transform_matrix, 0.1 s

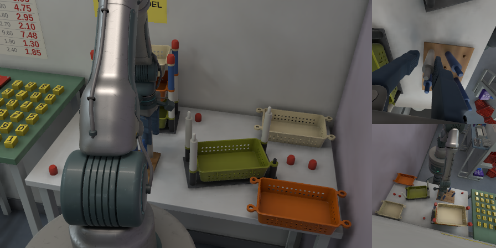R 486 212 87, 0 0 -100, -100 -8 0, 33. Base. Camera -328 -318 849, 73 35 -59, 45 -89 1
matrix: 0.082 -0.997 0.004 0.486 -0.997 -0.082 -0.001 0.212 0.001 -0.004 -1.000 0.087; gripper: 0.033
base: 0.000 0.000 0.000

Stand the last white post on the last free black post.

matrix: 0.082 -0.997 0.005 0.486 -0.997 -0.082 -0.001 0.211 0.001 -0.004 -1.000 0.088; gripper: 0.010
